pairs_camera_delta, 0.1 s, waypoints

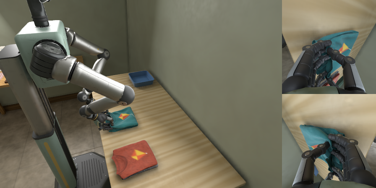R -214 224 1164, 56 50 66, -76 64 16, 0, tips 0 -6 142, 23 7 144, 0 12 147, -23 4 144. L -268 148 1273, 60 55 58, 72 -69 -9, 0, tips 0 3 142, 23 -2 144, 0 -13 148, -23 -1 144. Base. Camera 897, 0 -82 -57

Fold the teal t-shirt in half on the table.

R: position x=-6 y=+2 z=-2 rotation rx=-2.0 ry=-3.3 rz=+4.3 grip=+22 thumb thumb_x=+0 thumb_y=-16 thumb_z=+3 index index_x=+0 index_y=+12 index_z=+2 middle middle_x=+0 middle_y=+7 middle_z=-1 ring ring_x=+0 ring_y=+15 ring_z=+3 | L: position x=-6 y=+2 z=-2 rotation rx=-1.8 ry=-2.9 rz=+4.6 grip=+21 thumb thumb_x=+0 thumb_y=+18 thumb_z=+3 index index_x=+0 index_y=-17 index_z=+2 middle middle_x=+0 middle_y=-7 middle_z=-1 ring ring_x=+0 ring_y=-18 ring_z=+2 | base forward=+0 left=+0 turn_left=+0.0
